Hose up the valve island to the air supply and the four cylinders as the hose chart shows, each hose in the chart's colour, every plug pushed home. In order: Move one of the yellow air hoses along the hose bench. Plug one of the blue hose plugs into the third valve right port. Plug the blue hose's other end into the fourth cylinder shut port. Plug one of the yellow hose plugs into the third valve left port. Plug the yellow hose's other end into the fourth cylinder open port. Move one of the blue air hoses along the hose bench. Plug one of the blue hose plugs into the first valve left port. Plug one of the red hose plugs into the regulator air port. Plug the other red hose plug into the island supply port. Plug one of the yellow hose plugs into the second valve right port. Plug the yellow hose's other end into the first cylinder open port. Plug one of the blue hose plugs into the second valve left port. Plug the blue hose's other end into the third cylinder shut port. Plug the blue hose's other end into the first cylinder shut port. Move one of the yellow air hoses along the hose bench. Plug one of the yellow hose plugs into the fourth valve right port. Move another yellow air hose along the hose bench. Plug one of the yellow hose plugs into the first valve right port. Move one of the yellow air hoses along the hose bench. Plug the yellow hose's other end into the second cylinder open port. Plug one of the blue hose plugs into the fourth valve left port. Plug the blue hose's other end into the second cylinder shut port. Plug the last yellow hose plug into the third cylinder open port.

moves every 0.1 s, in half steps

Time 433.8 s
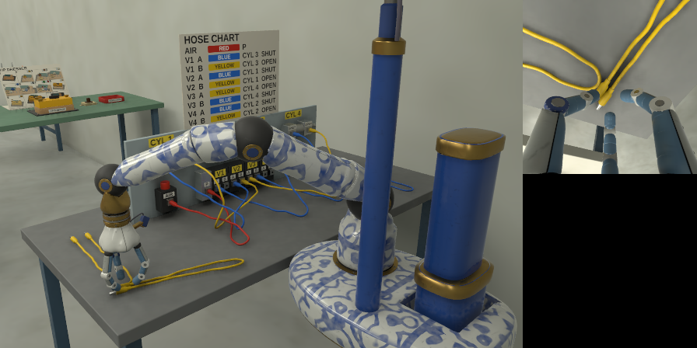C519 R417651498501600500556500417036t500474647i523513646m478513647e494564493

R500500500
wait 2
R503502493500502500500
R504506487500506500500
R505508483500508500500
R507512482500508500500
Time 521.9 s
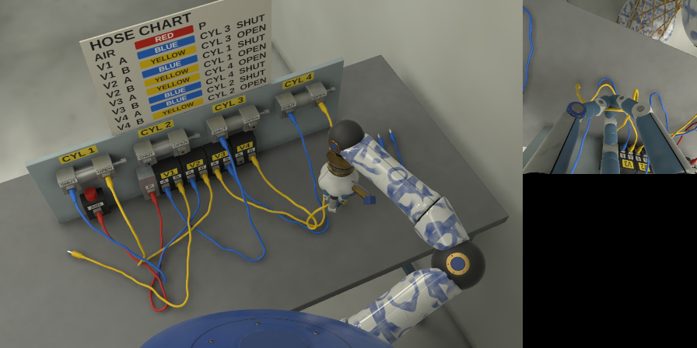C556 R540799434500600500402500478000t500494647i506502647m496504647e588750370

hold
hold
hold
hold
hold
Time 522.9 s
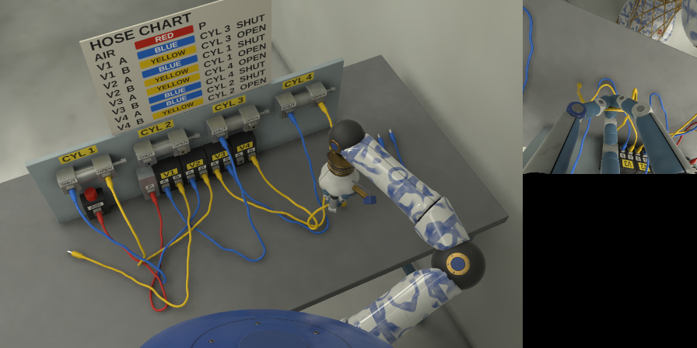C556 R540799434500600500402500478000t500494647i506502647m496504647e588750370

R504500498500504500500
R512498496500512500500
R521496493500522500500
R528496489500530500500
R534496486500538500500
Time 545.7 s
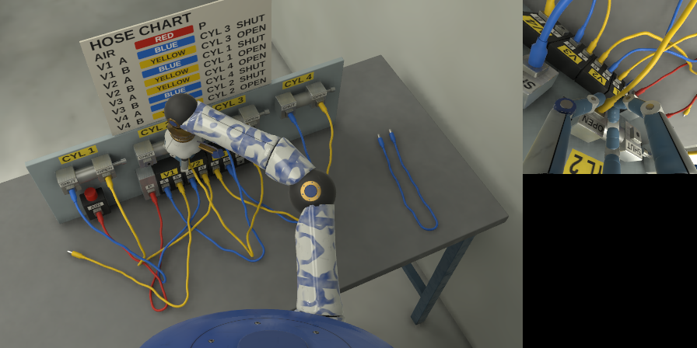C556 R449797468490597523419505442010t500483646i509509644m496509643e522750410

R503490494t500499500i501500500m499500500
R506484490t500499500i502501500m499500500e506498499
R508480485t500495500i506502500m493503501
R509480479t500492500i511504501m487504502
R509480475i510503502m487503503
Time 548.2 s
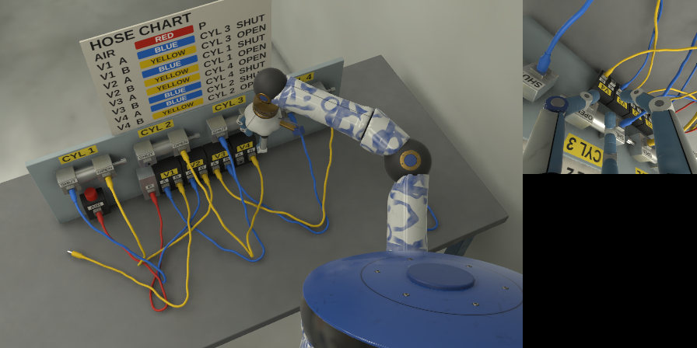C556 R497790480489597523419505442035t500474646i522513647m478513647e571745425

B499479500
B500490500
hold
hold
hold
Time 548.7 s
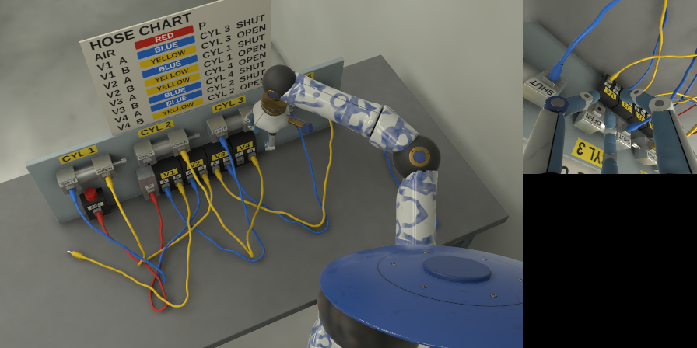C556 R500790481490597523419505442035t500474646i522513647m478513647e576745427

hold
hold
R512500505500502500500
R526500511497504499500
R546500518496506500500
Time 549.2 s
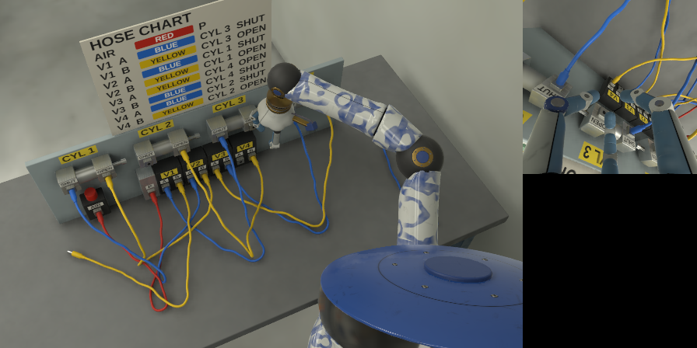C556 R504790483490597522418504444035t500474646i522513647m478513647e578745427

R566500526496506500500
R590500536493510499500
R607500542490514499500
R614502548490514499500
R617504548492514498500
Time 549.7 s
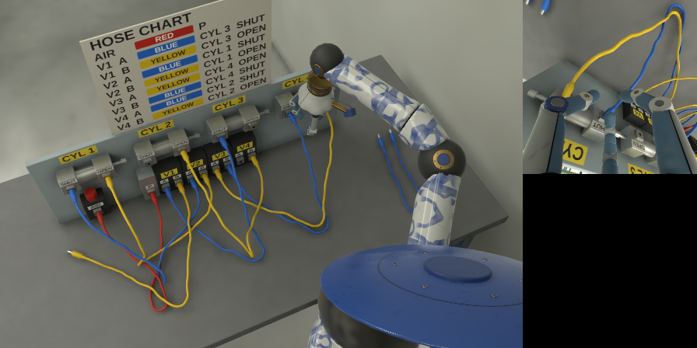C556 R531790493492599515412500453035t500474646i522513647m478513647e589747426

R617510548492514498500
R613520546492514498500
R605536543492516498500
R594552540493516495500
R588572537493514495500
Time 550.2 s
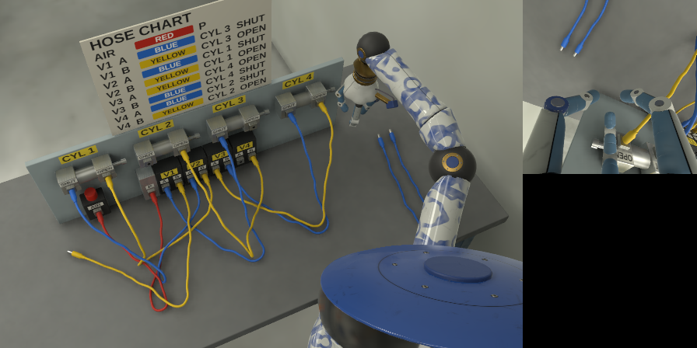C556 R561800505496600508406499465035t500474646i522513647m478513647e597754428

R579586532494514497500
R575594530494516497500
R568594529493514495500
R556588524494510497500
R544582519496510497500
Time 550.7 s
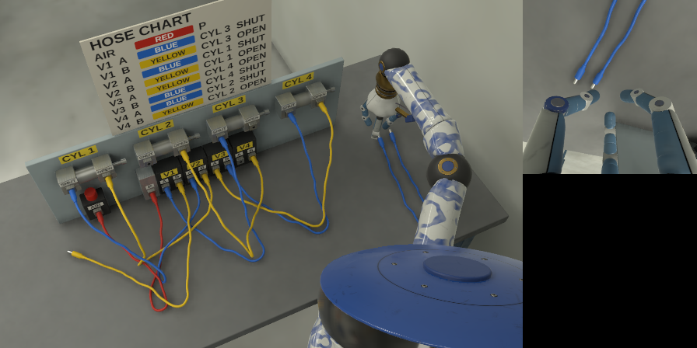C556 R579825512499600501403499477035t500474646i522513647m478513647e599767432

R532566512498508496500
R518550508
R509532504
R503518501
R500506500
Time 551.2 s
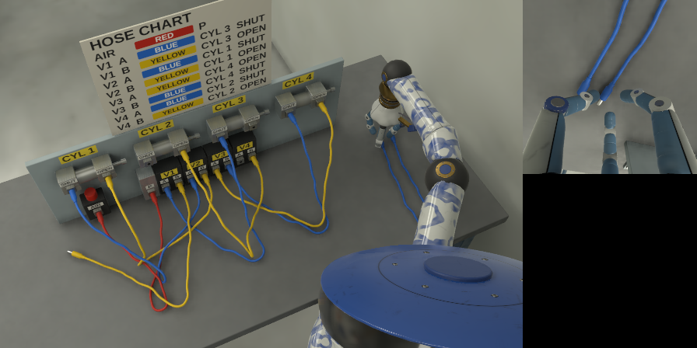C556 R583836513500600500402500479035t500474646i522513647m478513647e600774434

hold
R500500500
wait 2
R501508497500502500500e502496499
R503516494500504500500e508496498
R504524495500506500500e507498496
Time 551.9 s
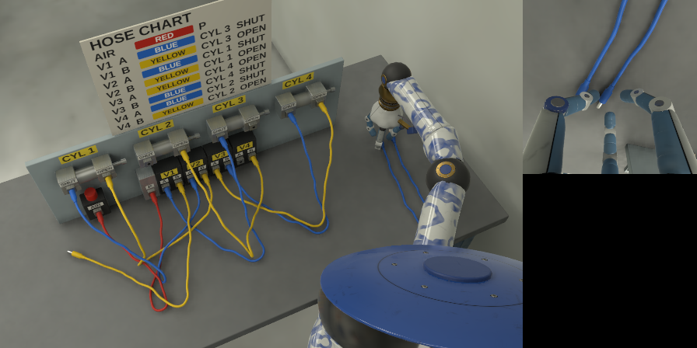C556 R583838513500600500402500481035t500474646i522513647m478513647e601774433

R503528496e504500500
R501524497e503502501
R502514499
R500508500
hold
Rm499500500
hold
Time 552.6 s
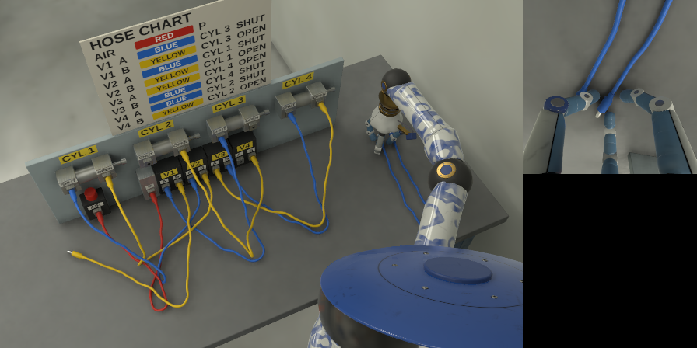C556 R584842512500600501402500483035t500474646i522513646m478513646e602774433

Rt500502500i499499500m502499500
Rt500504500i497498500m504498500
hold
Rt500504500i497498500m504498500
R500508500t500504500i497498500m503498500
Ri497498501m503498501
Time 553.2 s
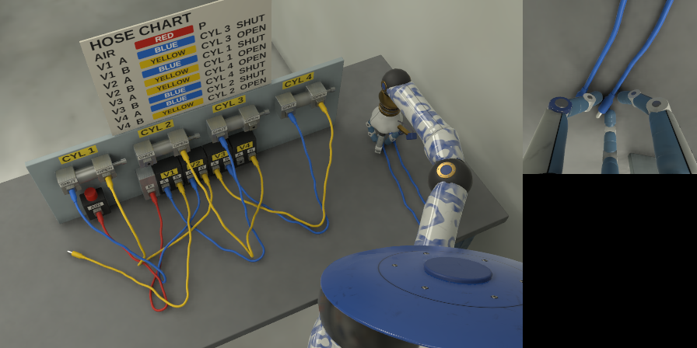C556 R584842512500600501402501483025t500479646i518511646m483510646e602774433

Rt500504501i497498501m503498501
Rt500504500i497498500m504498500
R500510500t500505500i496498500m505498500
R500512500t500500499i496498500m501499500
R500514500498500501500t500499500i496498500
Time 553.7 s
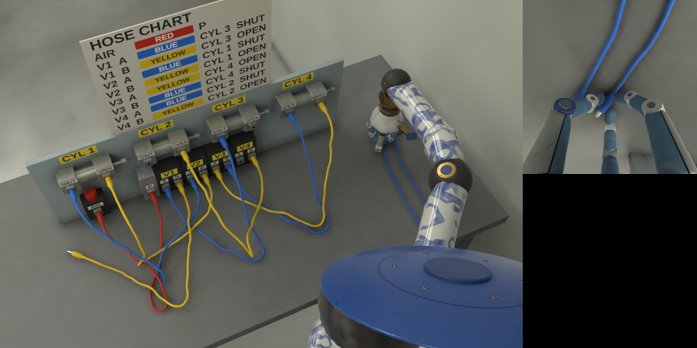C556 R584842513500600501402500483018t500483647i514508646m485509647e602774433

R500516500t500501500i499500500m501499500
R500516500t500511496i490495495m512493494
R500518500t500519491i480489487m523487486
Rt500524486i474484479m528483479
hold
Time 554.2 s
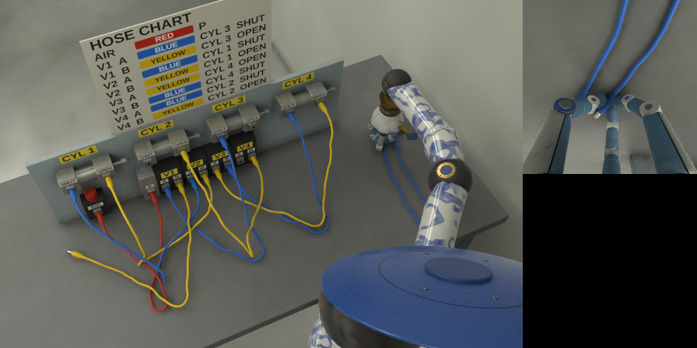C556 R585843513501600501401501483006t500485645i508507644m496508642e602774433

Rt500522488i478485482m518484484
hold
R495512498
R495504498
R495496498
R497486499
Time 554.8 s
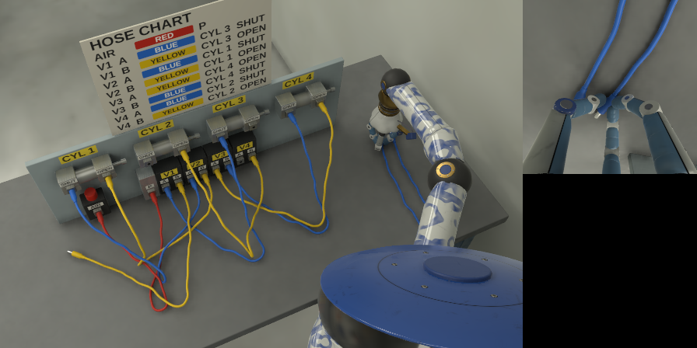C556 R584842512500600500402500483006t500485645i508507644m496508642e601774433

R500478500t500520489i481486485m515486487
R500472500t500516492i486489490m510489492
R500470500
R500470500
R500474500i486490490
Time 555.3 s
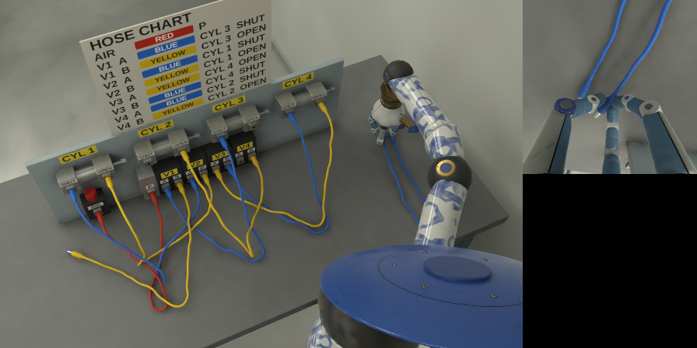C556 R584834513500600500402500483007t500485646i508507644m496507642e601771433

R499486498
hold
hold
R498492496
R495484491
R493476479500498500500
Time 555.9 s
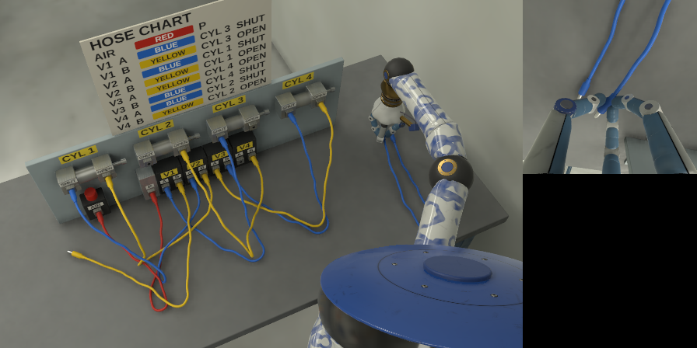C556 R583832512500600500402500483007t500485646i508507644m496507642e601769432

R487468464
R482456446501496502500t500518490i485489489m511488491
R477448433501494502500t500520488i482488486m514487488
R472444418501494502500t500523487i480486484m516485486
R469446412501494502500t500523486i479486483m517485485
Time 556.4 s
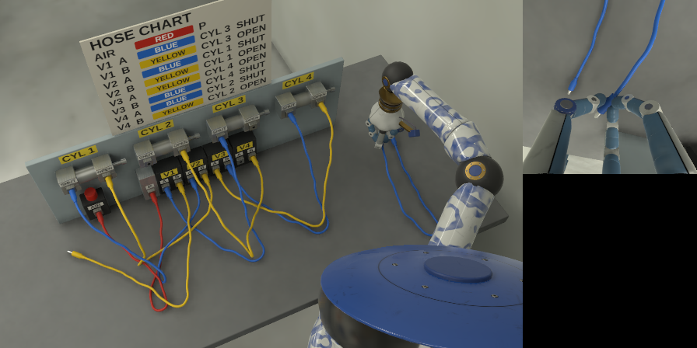C556 R578820496499600503402500479006t500485646i508507644m496507642e612755421

R466446407500494500500
R462450409498494501500
R454456411499494503500
R447464415499494503500
R438472418499492503500
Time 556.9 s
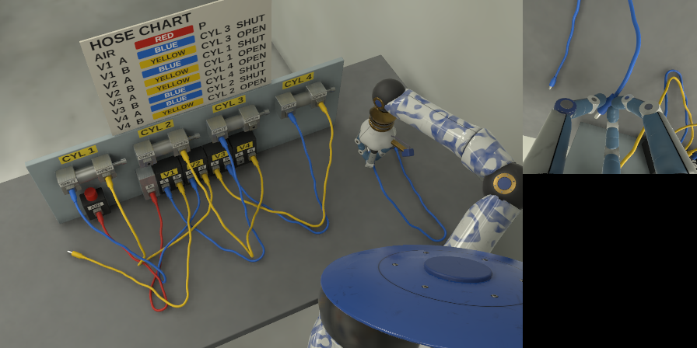C556 R566807472499600505404500473006t500485645i507507644m496508642e617740405

R430480422499492503500
R424486423498494501500
R417492426498494501500
R412496438501494502500
R409500449501494502500
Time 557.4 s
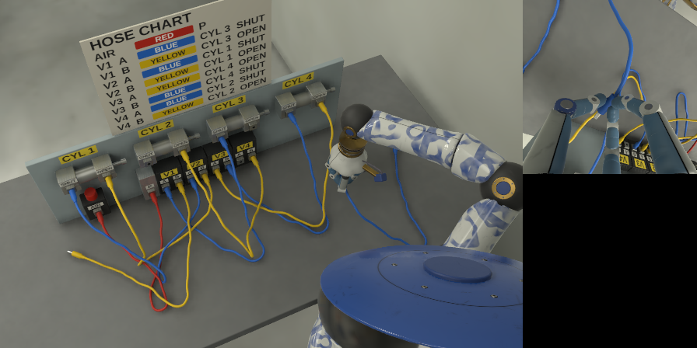C556 R545804452498600507406501467006t500485645i507507644m496508642e610731400

R402504462499492503500e450490529
R398508475501492502500e440498541
R399512493501494502500
R400512508502494504500
R410508528502494504500
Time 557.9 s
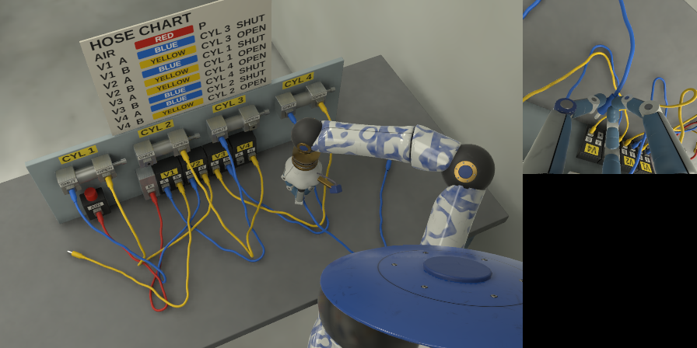C556 R518807448497600507408500461006t500485645i507507644m496508642e593730411

R421506547504492503500
R438504565504492503500
R450506579504494503500
R462518582504494503500
R471532572505494502500
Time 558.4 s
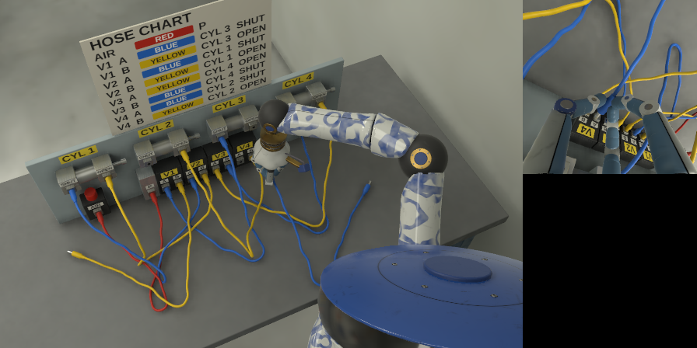C556 R501809465496600509410500455006t500485645i507507644m496508642e576740424

R476544556505494502500
R477552542t500524485i480486484m516484485
R477554528503498501500
R475550516503498501500
R473538510503498501500
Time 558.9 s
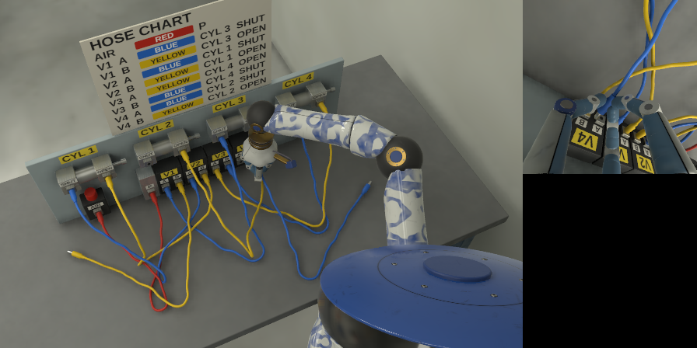C556 R494823475495599510412501452006t500485645i507507644m496508642e568750430

R471528509
R472520506t500521487i482488487m513485488
R477514503t500517491i488491492m508488493
R486510503
R492506502
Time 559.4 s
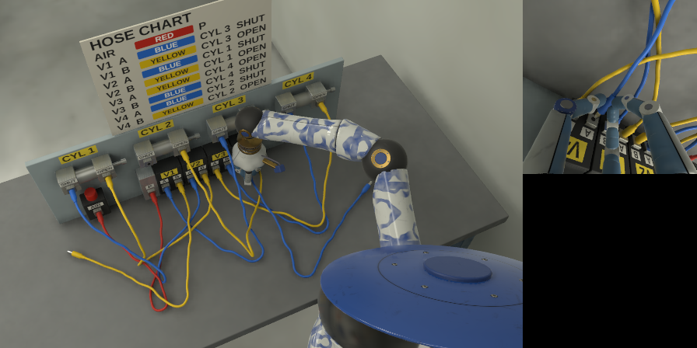C556 R487828476495599511412501452007t500485646i508507644m496508643e562755432

R496502502t500518490
hold
hold
R500498504
R501500511
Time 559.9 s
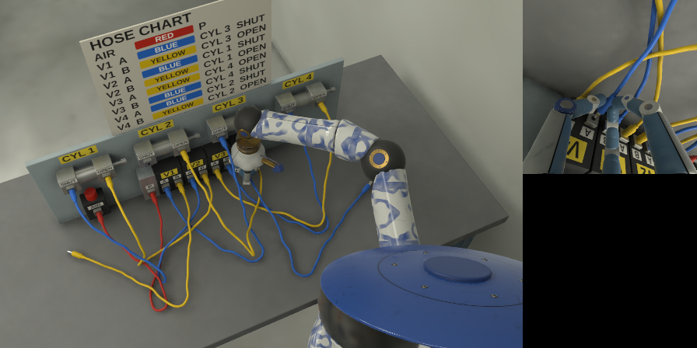C556 R487828477495599511412501452007t500485646i507507644m496508643e561755433

R498504513
R494506510
R493506508
R495506507
R495502507
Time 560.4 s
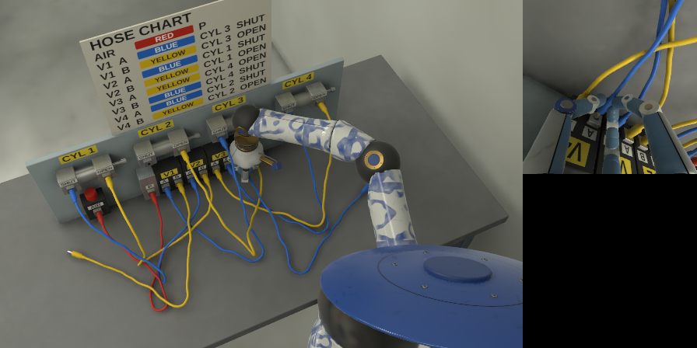C556 R486830480495599511412501452007t500485646i507507644m496508643e559757433

R496500505
R497500504503500501500
R499498503
R499494503
R499494503503500501500
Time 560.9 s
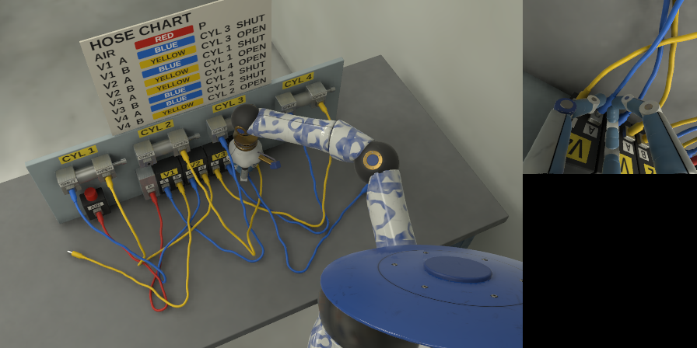C556 R485829481495599512412501452007t500485646i508507644m496508643e558757433

R499494503t500519489i486490491m510486491
R500492504503500501500t500521487i484488488m512485489
Rt500524485i481487486m515483486
Ri480486485m516483485
R499498503t500524485
hold
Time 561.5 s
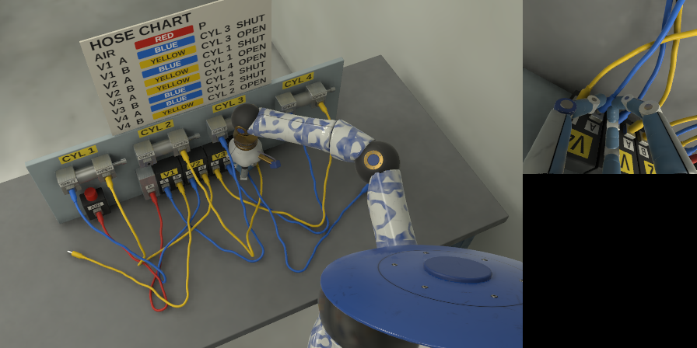C556 R485829481494599513412501452006t500485645i507507644m496508643e559757433

R499498503503500501500
R499498503506502503500
R499500503510502506500
R500500500513502507500
R500500500515502508500
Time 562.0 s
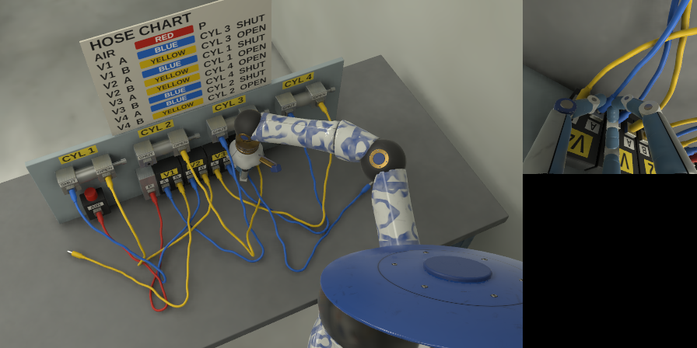C556 R484829482491597521412502453006t500485645i507507644m496508643e561755432

R497498504515502508500
R498498508512502505500
R495498512t500524484m518484483
R495498516
R493498517
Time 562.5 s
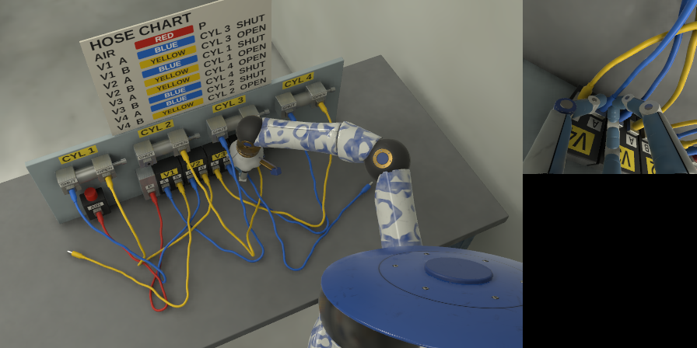C556 R484829483489596527411502454006t500486645i508508644m497509642e563753432

R492498515
hold
hold
R499500503
R501498497
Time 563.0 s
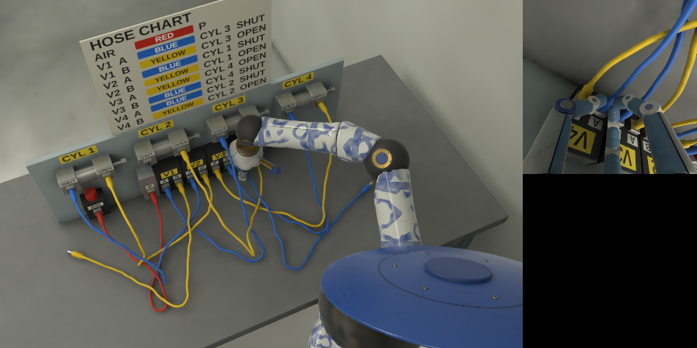C556 R484829483488595527411502454006t500486644i508508644m497509642e563753432

R501498497
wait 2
Rt500512494i489492493m509491493
R499500498t500501500i499500500m501500500
R499498498t500499500i501500500m499500500
R501496497t500499500i501501500m499501500
R502490492t500499499i502501499m499501499
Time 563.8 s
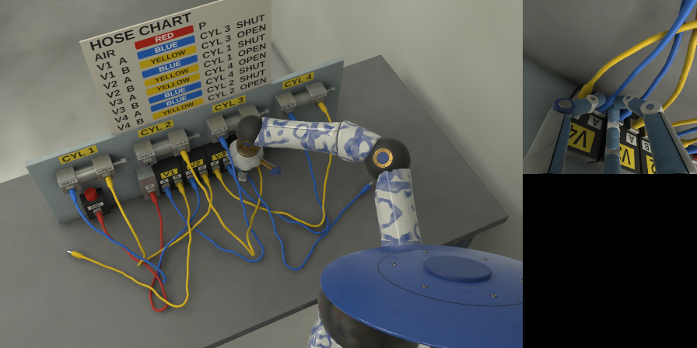C556 R484829483488595528411502454010t500484645i509509645m495510643e563752431

R508480485500502500500t500498499m498501499
R514466479498504501500t500497499i503501500m497502500
R517452477496508502500t500497501i506501502m491502503
R523434476495514503500t500497502i506501502m490501503
R532420478492520502500i505501502m491500503
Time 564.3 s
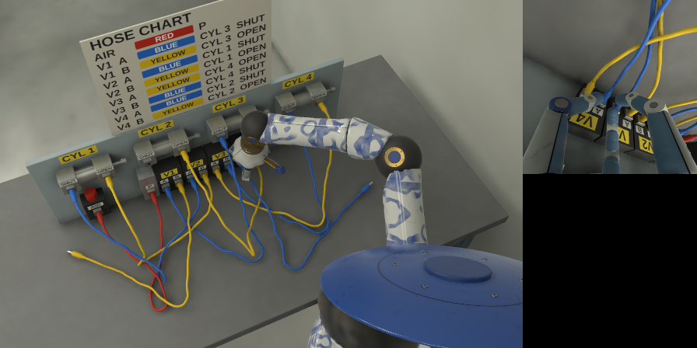C556 R488818478488596527408500460021t500480646i515510645m487511645e568745427

R543412483488528504500i504501501
R556414490488534504500t500499500m497500501
R573424497487538505500t500499500
R589436500486540503500m498500500
R606458502486540503500
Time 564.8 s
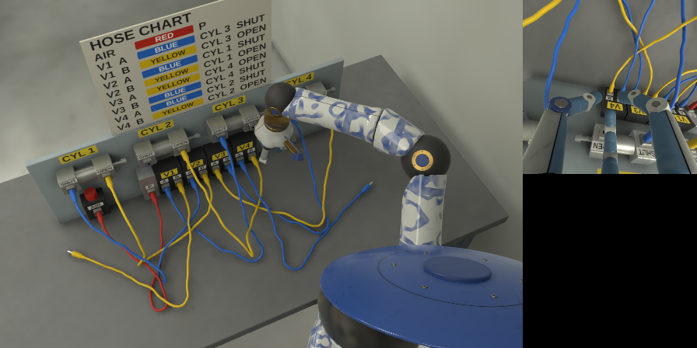C556 R502798475491597521401493487027t500478646i519511647m482511646e579734419

R616478501488540502500
R625494501488540502500
R624508502487540500500
R621526501487542500500
R614540500488542499500
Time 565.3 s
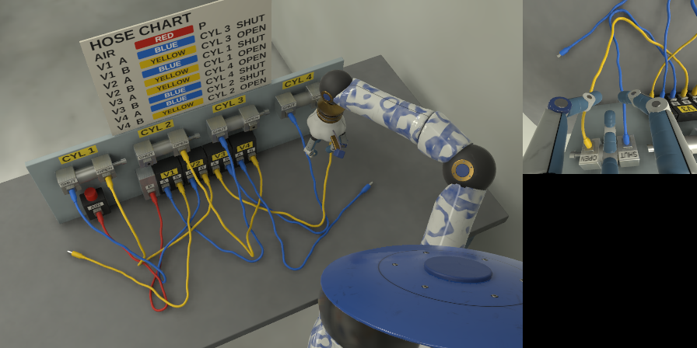C556 R537796475495599512405491529028t500478646i519511647m481511646e597730409

R604558499488540499500
R589574500487540498500
R575588500489540497500
R562596501492536498500
R547594499494530497500
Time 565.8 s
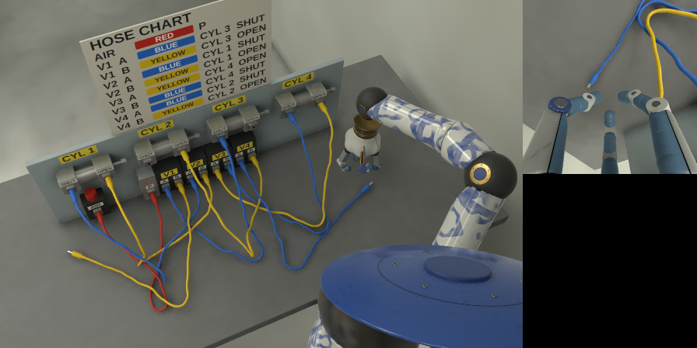C556 R561818474498600503422497563028t500478646i519511647m481511646e606734408

R534586500495524498500
R521568500496518497500
R512548501499510498500
R506532499
R502518499
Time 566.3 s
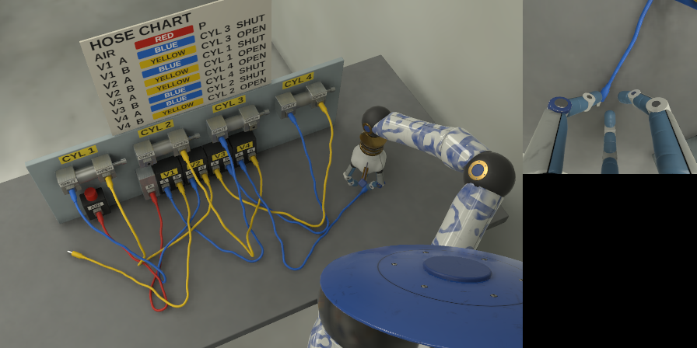C556 R566835474500600500432500573028t500478646i519511647m481511646e609740412

R500508500500500500500
hold
hold
hold
R502506499500498500500t500496500i504502500m497502500
R504516498500494500500
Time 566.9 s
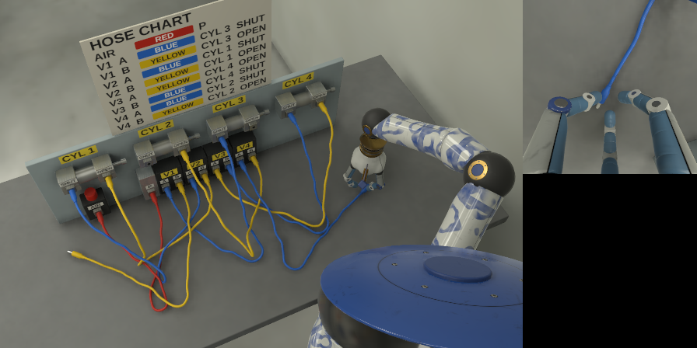C556 R566836474500600500431500573029t500477646i520512647m480511646e609741413

R505524497500494500500
R504528498500496500500
R502524499
R502516499500498500500
hold
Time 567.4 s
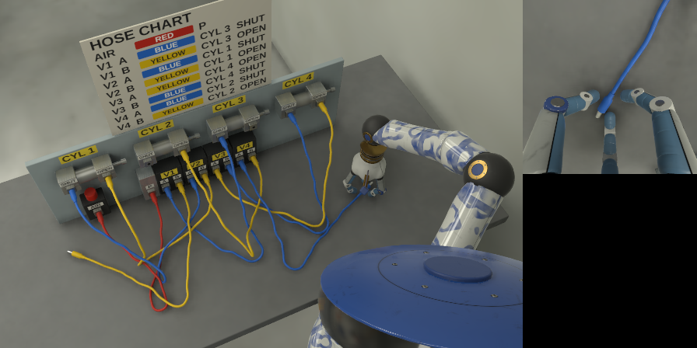C556 R567842474500600500429500570035t500474646i522513646m478513646e610744414

R500506500
hold
Rm499500501
Rt500502501i499499501m501499501
Rt500504501i497498501m503498501
Rt500505500m504498500
R500508500t500506500i495497500m505497500
Rt500506500i495497500m505497500
